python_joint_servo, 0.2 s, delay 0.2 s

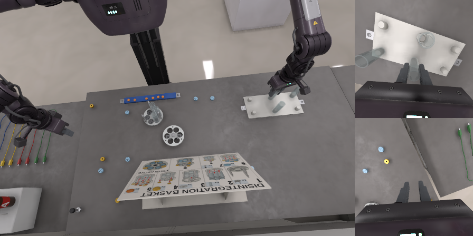R joints 108 68 -123 110 -72 1 -24, 421 -337 157, 0 0 -100, -44 -90 0, 23. L joints 92 87 -123 84 -59 3 -83, 351 563 56, 0 0 -100, 15 -99 0, 25. Torso joints 816. Base. Camera 716 123 790, -40 -2 -92, 14 99 -9
right.servo_j([1.892, 1.187, -2.150, 1.921, -1.265, 0.017, -0.411])
right.gripper.move(0.023)
left.servo_j([1.605, 1.515, -2.147, 1.471, -1.026, 0.055, -1.453])
left.gripper.move(0.025)
torso.move(0.816)
base.move(0.000, 0.000, 0.000)

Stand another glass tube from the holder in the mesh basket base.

left.servo_j([1.720, 1.629, -1.984, 1.593, -1.298, -0.013, -1.436])
left.gripper.move(0.020)
